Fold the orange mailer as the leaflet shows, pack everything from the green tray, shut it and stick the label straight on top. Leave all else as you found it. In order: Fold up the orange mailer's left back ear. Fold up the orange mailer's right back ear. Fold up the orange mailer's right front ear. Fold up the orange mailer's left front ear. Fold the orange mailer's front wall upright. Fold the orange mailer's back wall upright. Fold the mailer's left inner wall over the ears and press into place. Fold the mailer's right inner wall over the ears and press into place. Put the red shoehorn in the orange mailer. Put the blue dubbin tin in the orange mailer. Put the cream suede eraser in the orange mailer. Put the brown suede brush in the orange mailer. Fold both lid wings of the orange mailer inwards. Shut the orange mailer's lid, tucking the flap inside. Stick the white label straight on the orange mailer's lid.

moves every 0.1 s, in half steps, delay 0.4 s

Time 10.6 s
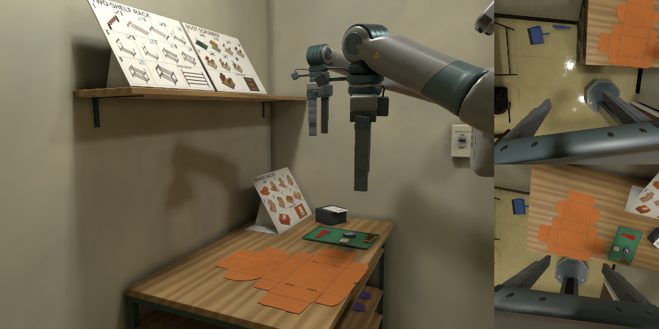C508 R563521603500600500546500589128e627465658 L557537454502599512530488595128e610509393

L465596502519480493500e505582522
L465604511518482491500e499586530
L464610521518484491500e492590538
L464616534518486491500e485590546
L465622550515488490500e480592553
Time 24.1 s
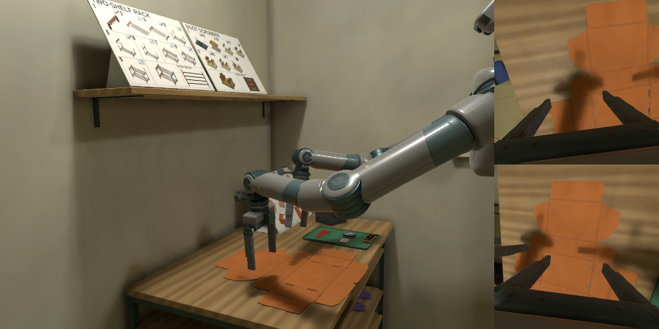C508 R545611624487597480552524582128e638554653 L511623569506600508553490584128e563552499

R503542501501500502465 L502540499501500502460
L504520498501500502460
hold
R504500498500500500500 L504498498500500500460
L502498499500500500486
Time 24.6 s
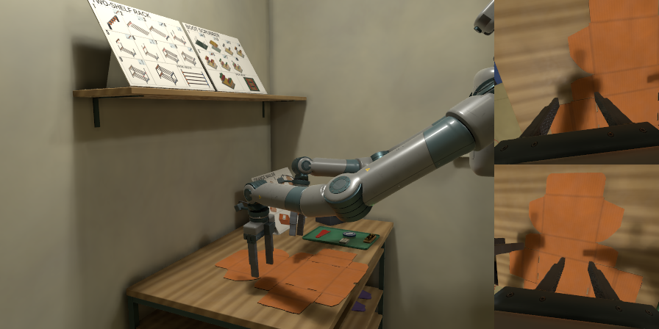C508 R545622624487597479552525582036e639558650 L510634569505600508553491584088e565556502

hold
L503496501
hold
hold
hold
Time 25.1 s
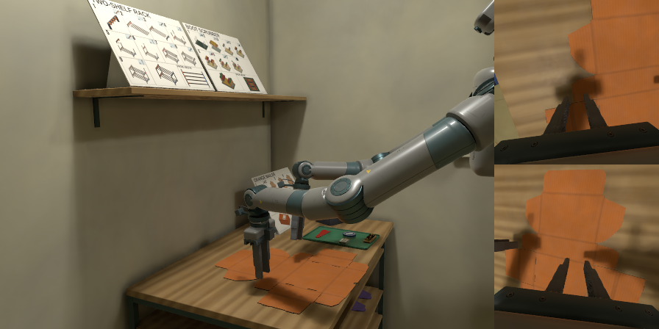C508 R545624624487597479552525582036e639558650 L511636569505600508553491584036e566556502

hold
R502528499
R502560499
R501586497
R499590498 L502504499
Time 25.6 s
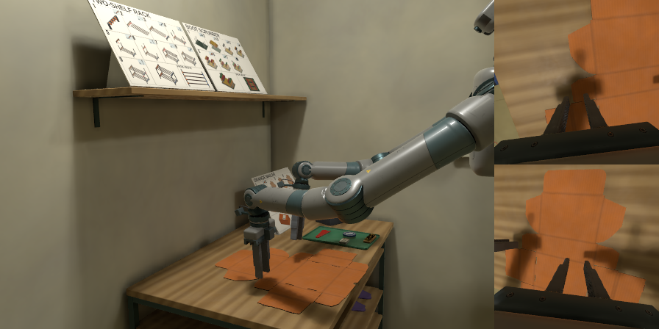C508 R545623624487597479552525582036e639558650 L511635569505600508553491584036e566556502

R499578498 L502540499
R502564499503500501500 L500576500
R504552498 L504578503
R503542501 L505554506
R503526501 L510524511
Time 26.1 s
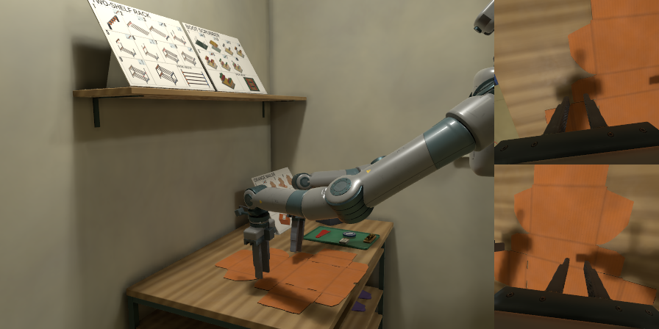C508 R545637623488597479552525582036e638561645 L510636569505600508553491584036e566556502

L512508514
L516508519
L515506519
L516500519
L513492516504500495500
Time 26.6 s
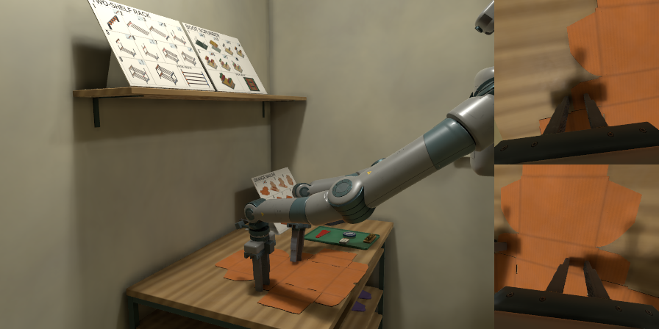C508 R545645623487597480552524582036e637563641 L511647570504600508553491584037e568558509

L510482511e494492492
L510470511507500496500
L513456516509500495500
L516446523510500493500
L525438535513500491500
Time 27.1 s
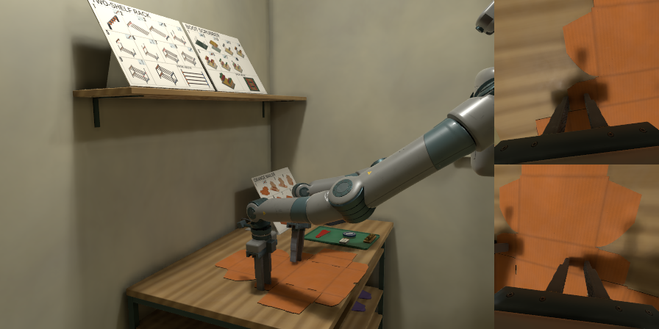C508 R545645623488597481552523582036e636563640 L512647572505600507553492584038e568558510

L532436549513500491500
L541444562515502490500
L549456574515502490500
L554476582517502489500
L555498584517500489500
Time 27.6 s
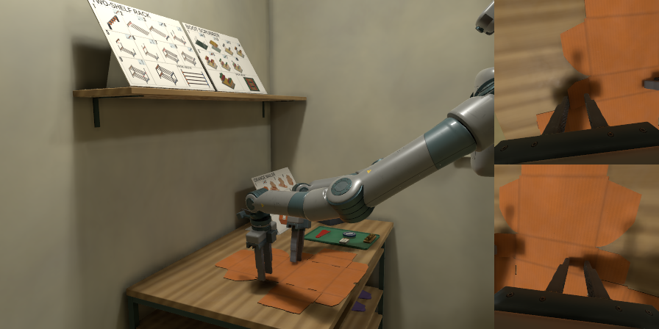C508 R545645623488597481552522582036e636563640 L514636575507599512552486584038e566557505

L551524577517500489500
L544544567515500490500
L531560547514500493500
L524558537512500494500
L516548523
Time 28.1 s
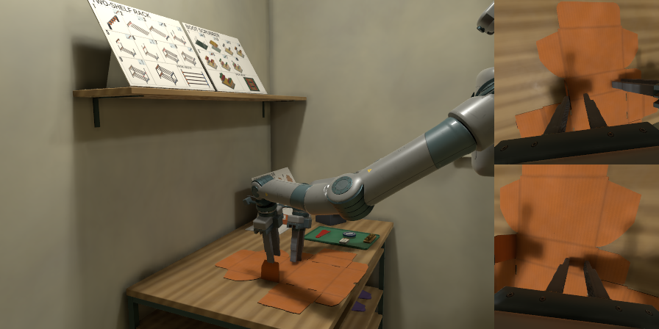C508 R545645623487597481552523582035e636563640 L524629590514597522552474582034e568557510

L513544516
L509536509502500499500
L505528506
L504522503
L501518502
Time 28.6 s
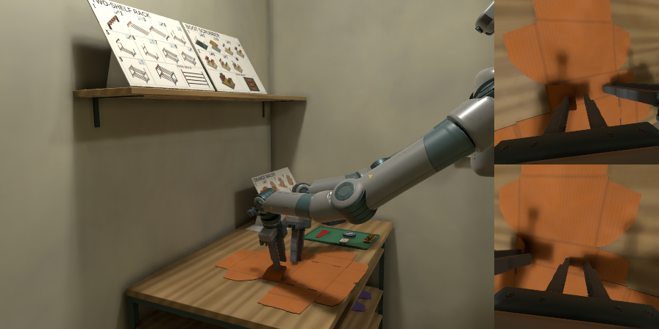C508 R545645623488597481552523582036e636563641 L528639597518594528550467580036e572561515

L503518501
hold
hold
R505494502
R509476509
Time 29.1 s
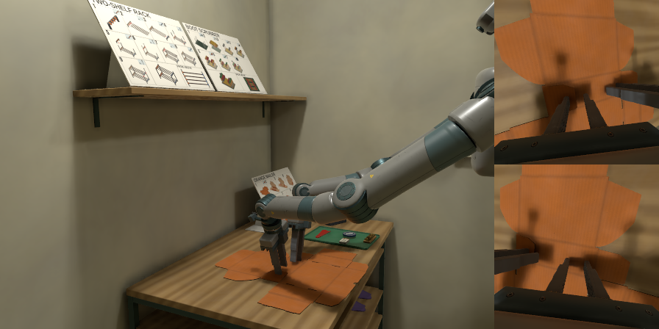C508 R545645623487597481552523582036e636563640 L529643598518594528550466580035e573561518

R526472536503500496500
R544474567508500494500 L503516501
R558484591513500491500
R561494597513500491500e537490558
R557514588513500491500
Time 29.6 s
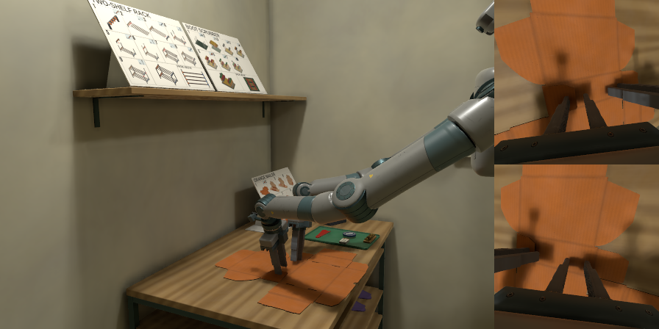C508 R546643625488597481552523582036e638563643 L529643598518594528550467580035e573561519

R547532573512500492500
R530538545
R512530519
R499518498
R491508487502500499500
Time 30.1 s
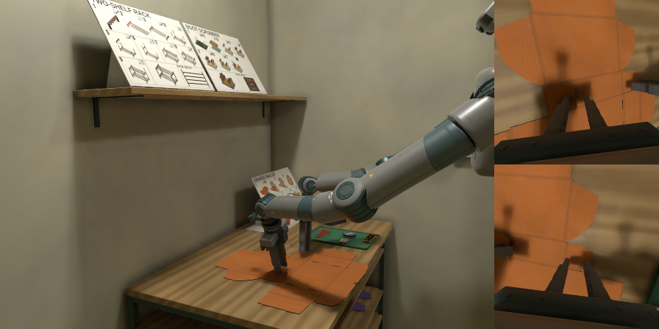C508 R557643643493599490553512584036e646563653 L529643598518594528550467580035e573561519

R489506483
R487504480
R490500480
R493494486496500502500
R494484489495500503500
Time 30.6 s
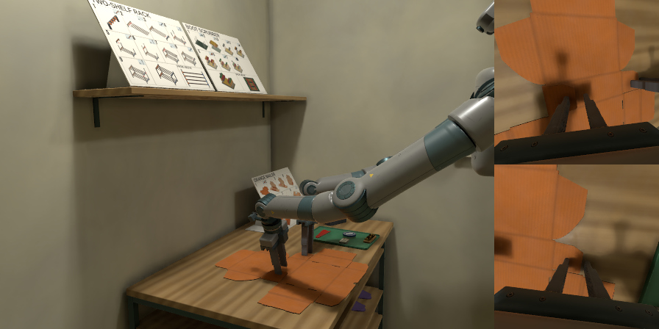C508 R559646645495600492553509584037e645563653 L529643598518594528550467580035e573561519

R494472488494500505500
R491456482492498506500
R485446476490498507500
R479440464488500506500 L503516501
R471438452486500507500
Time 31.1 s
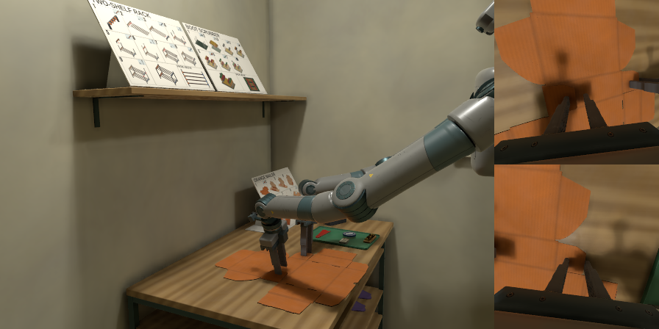C508 R558645644495600492554509584038e645563652 L529643598518595527550467580035e573561519

R461444437485500510500
R454456425483498511500
R448476417483498511500
R448500417483498511500e471502461
R452524424485500510500e473508457
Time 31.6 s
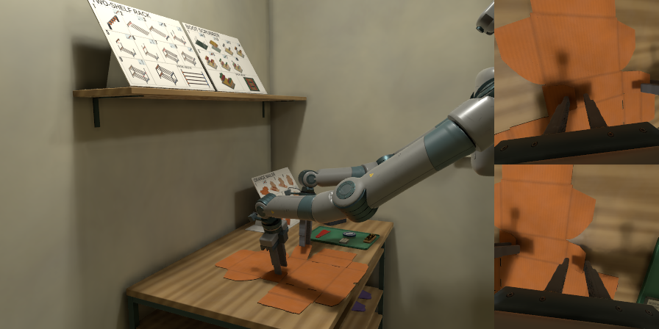C508 R555633639491599486553516583038e645561655 L529643598518595527550467580035e573561519

R460546435487500509500
R471560452488500508500
R478560462488500508500
R484550474492500506500
R492544484
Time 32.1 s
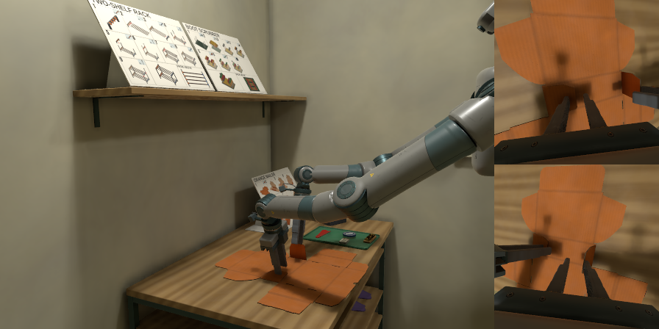C508 R544630623485596476551528581036e639561647 L529643598518594528550467580034e573561519

R495538491
R497530495
R499524498
L503512501
R500486500 L503484501
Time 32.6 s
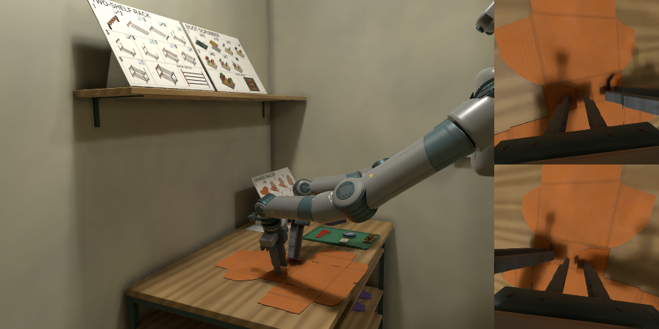C508 R541641618482594471550534580036e638563642 L529643598518594528550467580035e573561519

R500450500 L503450501
R500408500 L503410501e477484465
R511380499 L509382495
R544392502504500498500 L535390475501500502500
R580422511508500494500 L558418452498500501500
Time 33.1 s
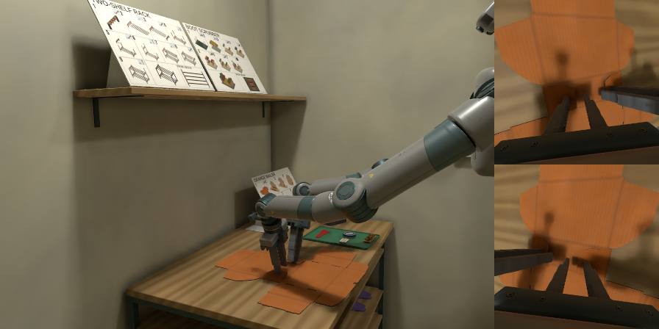C508 R541642617482594471550534580036e637564640 L529643598518594528550467580036e573561519

R611460519512500492500e564512564 L580454432496500502500
R628484522513500491500 L591480424495500503500
R638500523514500488500 L599498417494500501500
R640506522516500487500 L604502415494502501500
R641508524516498487500 L605504412494502501500
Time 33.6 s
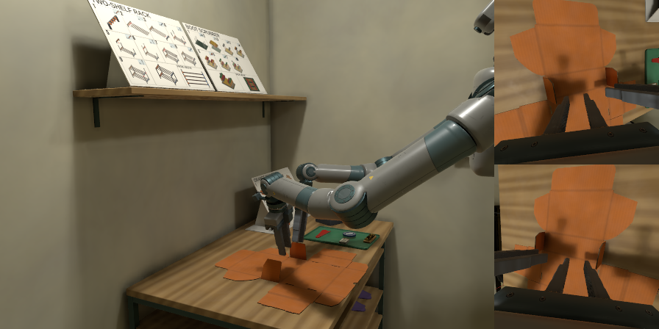C508 R550622619483595475551530581036e645563652 L535623593516595528551468580036e570562502

R641510520516498487500 L604504413492502502500
R639520512514500488500 L596506419492500502500
R632532499512500489500 L587504428494500501500
R618548484 L571504441496500500500
R599556469 L555504454496500500500
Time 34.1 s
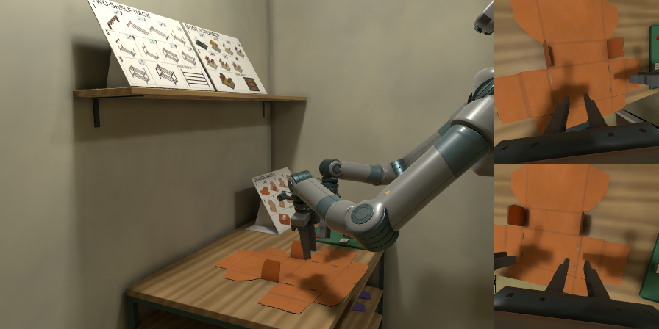C508 R575623623489598485553518583036e660567662 L554622577514596524551472581036e575569485

R575554466 L534502474
R554544470 L518500486
R533528481
L504500498
hold
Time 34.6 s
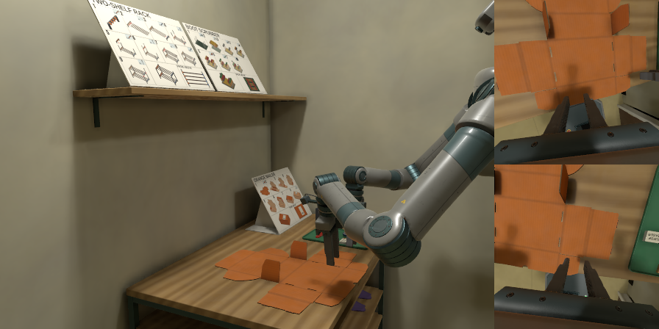C508 R600631621494600492553510584036e677572666 L569623564512597521552476582036e581573470

hold
hold
hold
hold
hold
L500500500
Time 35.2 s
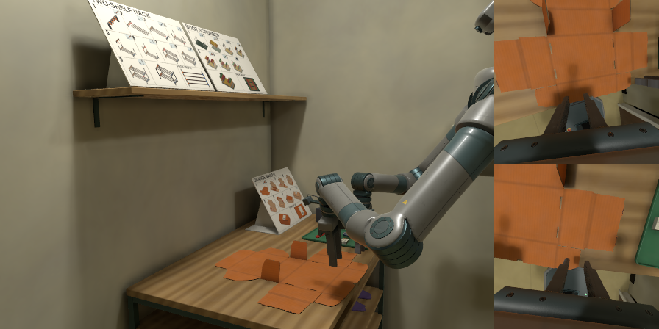C508 R605636618495600492553510584036e682576665 L570623563513597520552476582036e581573469

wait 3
L502530499
L502562499
L504586498
R502504499e495496503 L502590499
R499538498 L502580499
R498570496 L502566499501500502500
R496572493 L502552499
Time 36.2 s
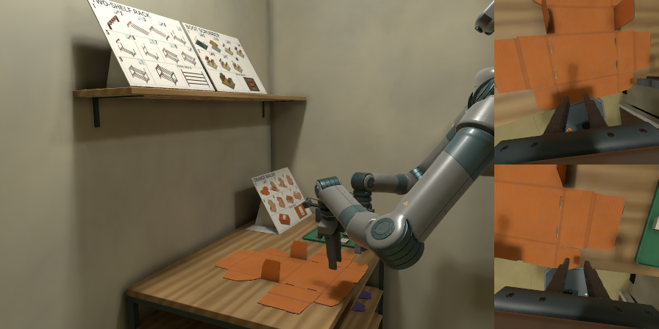C508 R605635618495600492553510584036e682576665 L570628563513597520552476582036e583574469

R497550490500500500500 L502542499
R494524488 L502526499
R492510484
R491506482
R489504479
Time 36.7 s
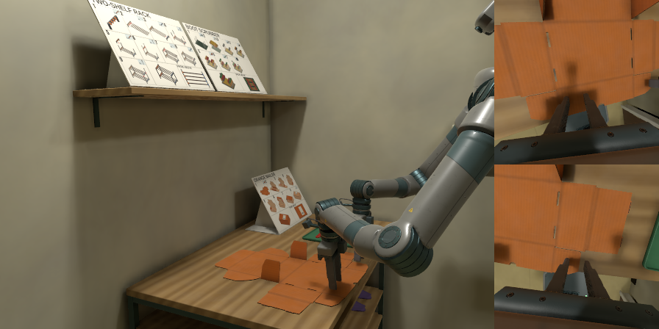C508 R604645617495600492553510584036e683578662 L570645563513597520552476582036e588579469

R489500479
R492494484
R495484491495500503500
R494472489493500504500
R492456484490500507500
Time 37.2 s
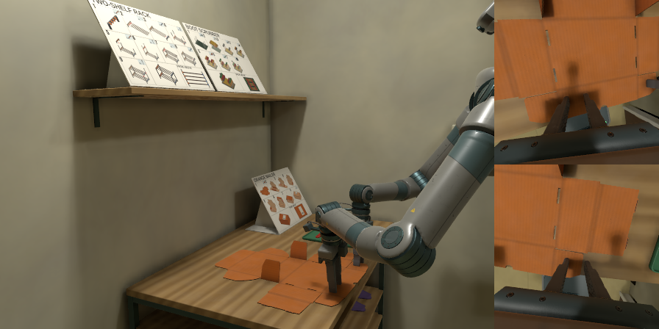C508 R603647616496600493553508584037e681579661 L570646563512597520552477582036e588579470

R485444476490500507500
R479438464488500508500
R471436452487498509500
R463444438485498510500 L503512501
R455456426483498511500
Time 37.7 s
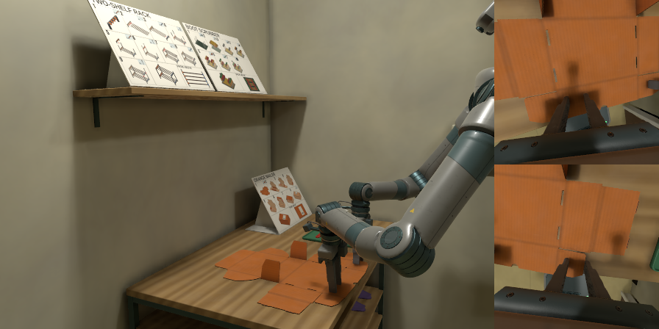C508 R603642615494599491554511584038e680578662 L570646563512597519552477582036e588579470

R451474417481500512500
R449496414481500512500e472516463
R452524421483500511500
R459546433485500510500
R471562452488500508500
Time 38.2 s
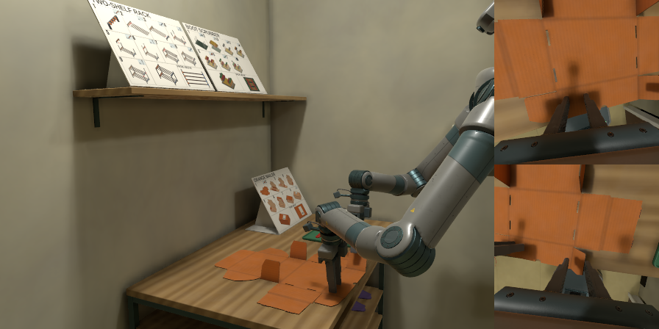C508 R597629606490598484553519583037e674578659 L570646563512597519552478582036e588579470

R480560465488500508500
R487548475492500506500
R494544483
R495536491
R497530495
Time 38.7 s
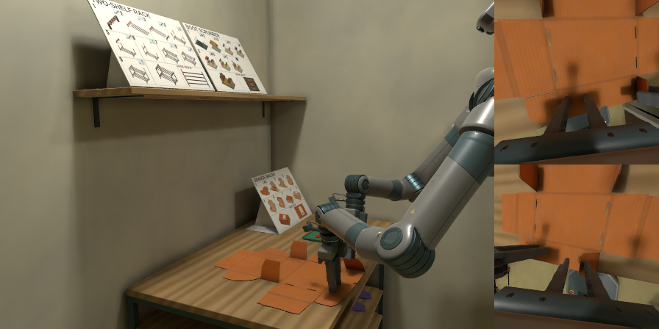C508 R588634592484595475551530580036e671581652 L570646563512597520552477582035e588579470

R499524498
R500520500
hold
hold
hold
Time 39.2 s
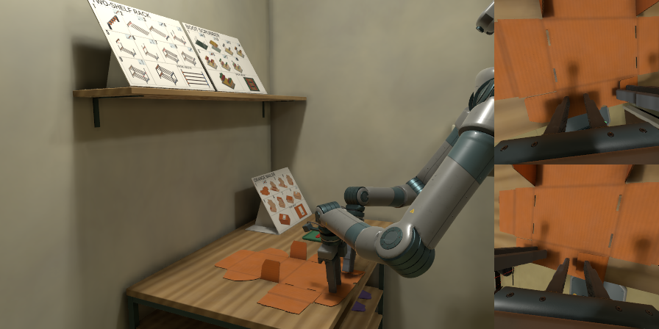C508 R586643589482594471550534579036e673584648 L570646563512597519552477582035e588579470

L502490499e492494493
L498472492
L479468464496500502500
L459474433492500506500
L444486410487500509500
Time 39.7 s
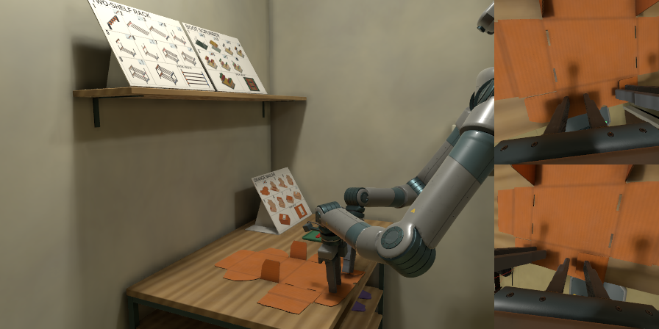C508 R586643589482594472551533580035e673584648 L570646563512597520552477582036e588579470

L441496402484500508500
L443514412486500507500
L453532427488500506500
L473538456
L488530481
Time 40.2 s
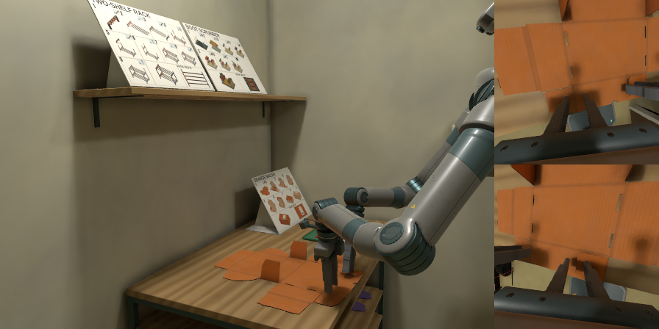C508 R586643589482594472551533580036e672584648 L562641550508599514553484583036e584574461

L502518504
L509508513498500501500
L512504519
L513504520
L511498517
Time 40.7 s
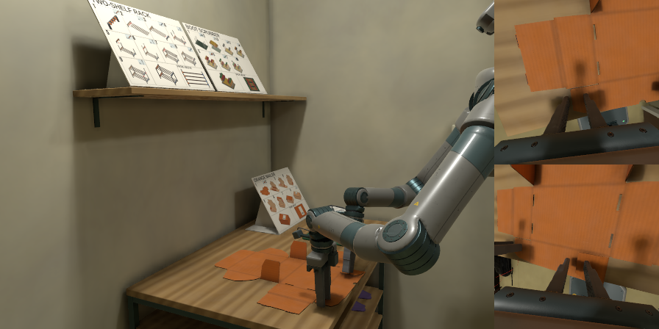C508 R586643589482594472551533580035e672584648 L556647541505599509553490584036e584572458

L508494512
L508484512505500497500
L509472513507500496500
L514458518509500495500
L517446525511502494500
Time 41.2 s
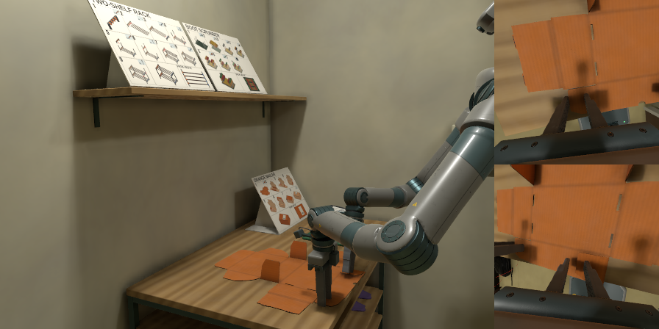C508 R586643589483594472551533580036e672584648 L557647543505600507553492584037e584573460

L526440536512502494500
L532438549514500493500
L542446564515500490500
L549458574517500489500
L554476582519502488500
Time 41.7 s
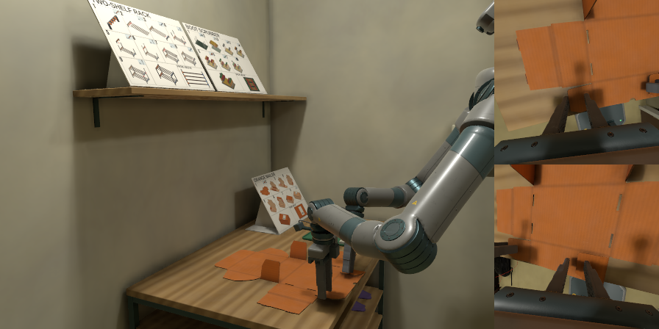C508 R586643589483595472551533580036e672584648 L558640544506599510553488584038e583571458

L555498584519502488500
L552524579517502489500
L544544567515500490500
L533560551513500491500
L526562536512500494500
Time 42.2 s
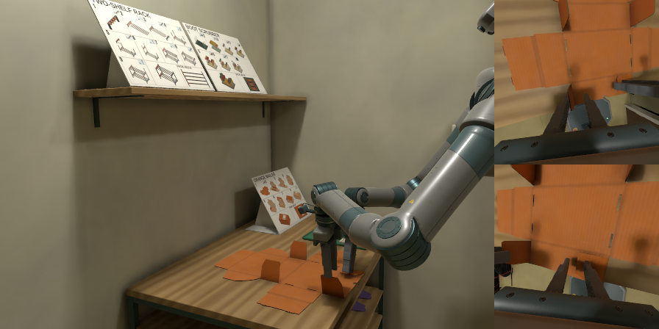C508 R586643589482594472551533580035e672584648 L566628558512597520552477582035e582572464

L517550525
L513544516506500499500
L507536510
L503530505
L501524502
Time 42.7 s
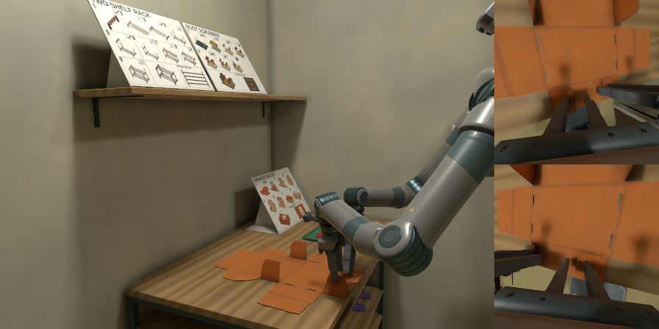C508 R586643589483594472551533580035e672585648 L573637568518595527551467580036e587578469

R500512500498498501500
R499482503498496501500 L500484500498504501500
R498448505501490502500 L498448496498508501500
R493410513502486504500 L495412491499514503500
R491392518504480503500 L495392487500518504500
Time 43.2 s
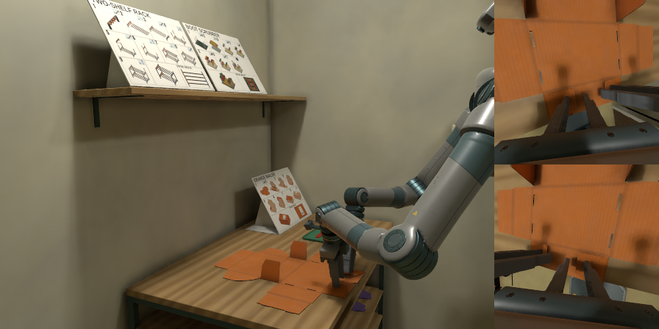C508 R586643589482594472551533580035e672584648 L574643569518594529551466579035e589580470

R493412522505472502500 L499412485499528507500
R495444525510462502500 L499444485497536508500
R492470529510456502500 L496470484497542508500
R490482532510454502500 L494482485497544511500
R488486533510454502500 L494486483497546511500
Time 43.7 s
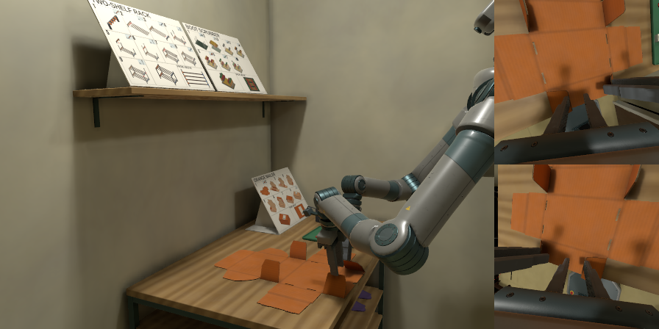C508 R584628592484595472541532585036e667579653 L573628568518595527559468574036e583575469

R488488533513454503500 L494488480497546511500
R487490531513454503500 L493490479497546511500
R486492530513454503500 L493492479497546511500
R482494527511454503500 L491494478497546511500
R480494522511454503500 L492496480498546510500
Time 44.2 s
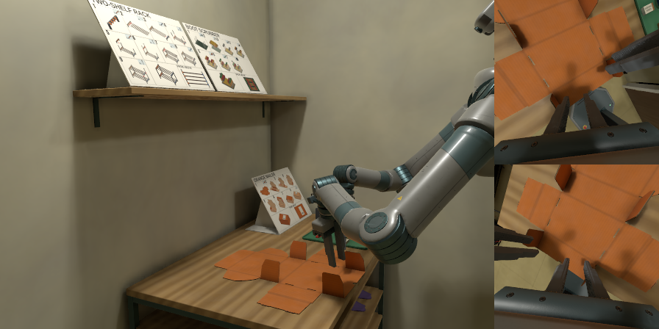C508 R582624598491596475511526596036e660571658 L571624564518596519582474552036e578570470

R477498516511454503500 L493498481498546510500
R471500513513454503500 L495498482497546513500
R466504504513454503500 L496498484497546513500
R461506498513454503500 L497498486497546513500
R460508492511454503500 L495498487497546511500
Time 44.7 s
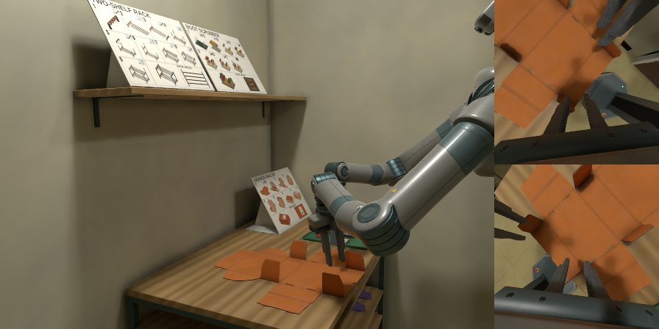C508 R578623603497598481478518596036e653564660 L569623560516598511596482522036e574565469

R458510488511454503500 L495500487497546511500
R459514490511454503500 L495500487497544511500
R459518490513454503500 L495500487497544511500
R459526490511454503500e452476459 L496502488497546511500
R460538492511454503500 L496502488497546513500
